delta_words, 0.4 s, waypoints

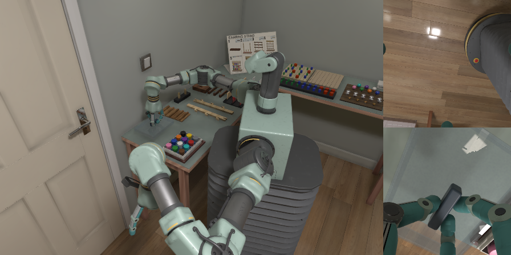R -223 871 1227, -7 100 4, 82 8 -57, 16, tips 0 -17 146, 13 9 146, -13 9 145. L -117 701 494, 0 100 0, -10 0 100, 142, tips 0 82 147, 71 -41 147, -71 -41 147. Base. Camera 966, -1 60 80, 100 2 0

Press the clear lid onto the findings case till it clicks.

R right 129 up 9 near 90 tipaway 0 close 15t500508497i492494496m509494495 L right 1 B500500500
